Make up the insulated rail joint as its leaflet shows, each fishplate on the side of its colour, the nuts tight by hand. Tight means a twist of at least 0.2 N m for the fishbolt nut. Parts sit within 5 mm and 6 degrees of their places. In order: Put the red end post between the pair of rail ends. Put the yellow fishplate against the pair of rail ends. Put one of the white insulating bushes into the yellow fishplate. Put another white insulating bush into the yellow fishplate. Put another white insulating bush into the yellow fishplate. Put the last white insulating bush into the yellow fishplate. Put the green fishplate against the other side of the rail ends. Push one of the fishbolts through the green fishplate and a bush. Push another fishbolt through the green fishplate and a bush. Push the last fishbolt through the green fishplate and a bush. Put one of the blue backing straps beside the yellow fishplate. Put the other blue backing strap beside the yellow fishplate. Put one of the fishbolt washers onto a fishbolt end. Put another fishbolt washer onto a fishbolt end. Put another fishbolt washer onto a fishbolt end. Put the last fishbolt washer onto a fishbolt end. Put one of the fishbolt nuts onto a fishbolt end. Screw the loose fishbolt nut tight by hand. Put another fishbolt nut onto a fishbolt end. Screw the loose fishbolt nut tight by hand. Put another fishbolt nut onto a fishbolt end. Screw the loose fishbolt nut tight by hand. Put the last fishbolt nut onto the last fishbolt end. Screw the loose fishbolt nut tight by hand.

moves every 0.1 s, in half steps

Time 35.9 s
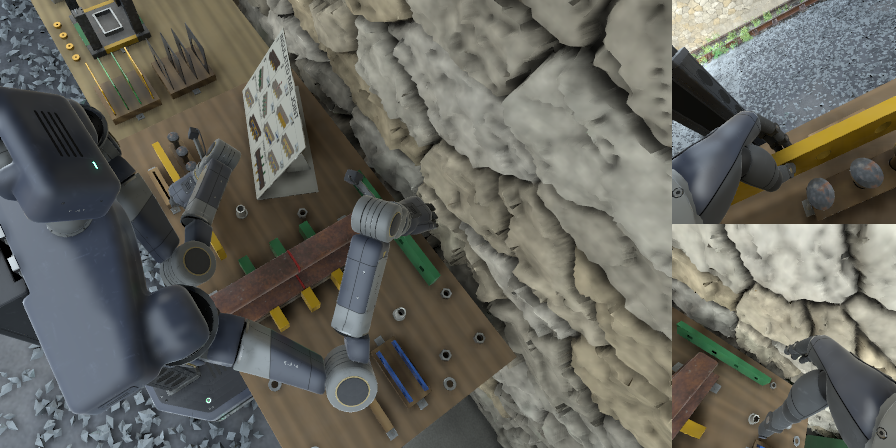C566 R552723350500600500582500557096t515488623i521606624m504606625r487607622l472604602e522717271 L417792399486597520583500556014t514467624i523438625m506438625r490458556l478458551e439733328

hold
hold
R480480524 L498476498
R465460548 L498456498e518470500
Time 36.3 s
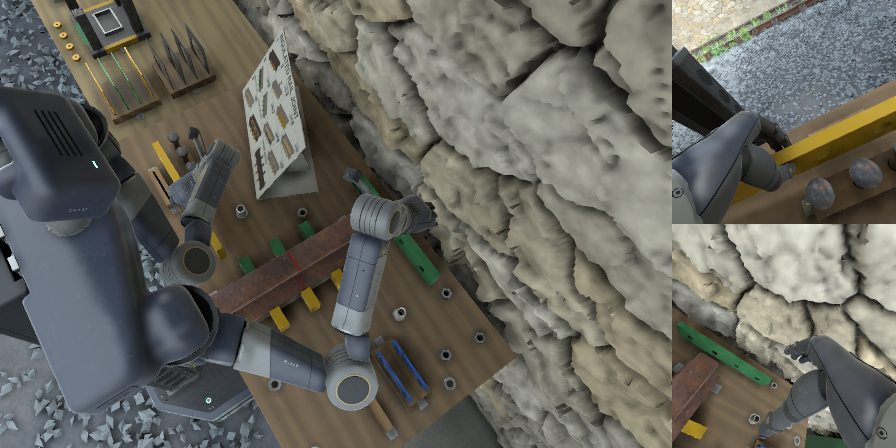C566 R551721352500600500582500557096t515488623i521606624m504606625r487607622l472604602e523715273 L417790399486597520583500556014t514467624i523438625m506438625r490458556l478458551e439732327

R457452556 L498436500e528452499
R461456552 L496422502e534438501
R475472533 L496414500e532432501
R489490509 L498412498e524436500
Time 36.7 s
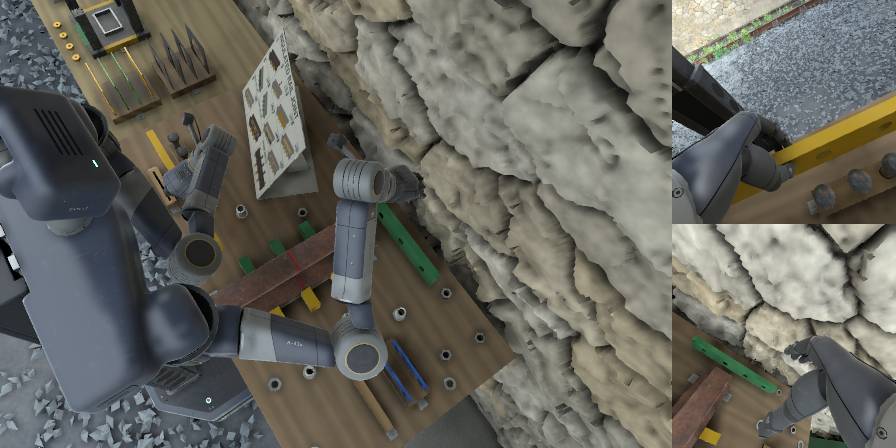C566 R544713362500600500582500557096t515488623i521606624m504606625r487607622l472604602e526707284 L417775400487597520583500556014t514467624i523438625m506438625r490458556l478458551e446719327

L498412496e520432500
L498414496e516432500
L498430498e510450503
L496450500e504476502
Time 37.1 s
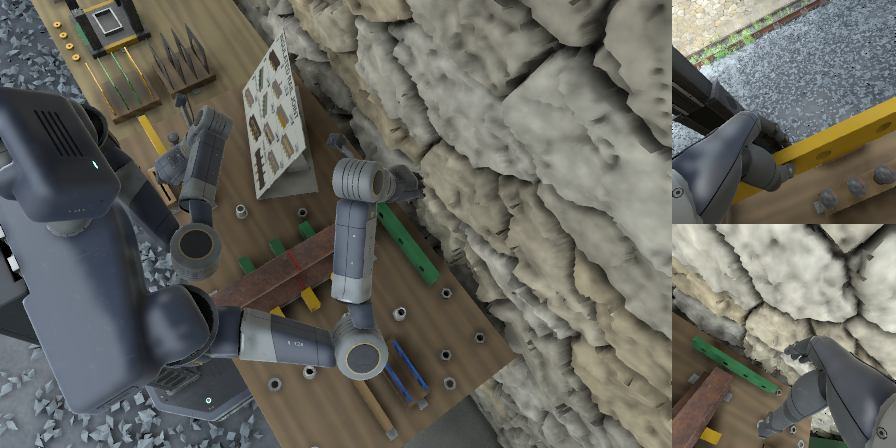C566 R544713362500600500582500557096t515488623i521606624m504606625r487607622l472604602e526708284 L417758399487597520583500556014t514467624i523438625m506438625r490458556l478458551e449706326

L496472500e502488504
Le500496502
hold
hold
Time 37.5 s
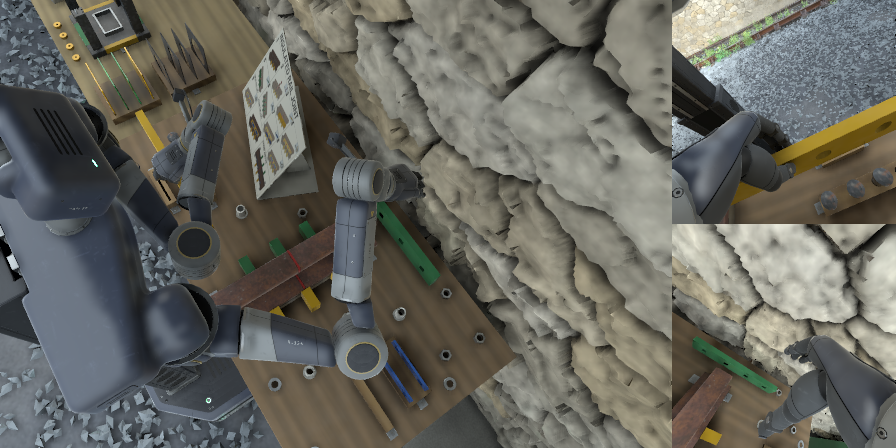C566 R543712362500600500582500557096t515488623i521606624m504606625r487607622l472604602e525707284 L416755399486597520583500556014t514467624i523438625m506438625r490458556l478458551e449705326

hold
hold
Lt505473489r500499499l500500499
R494496501
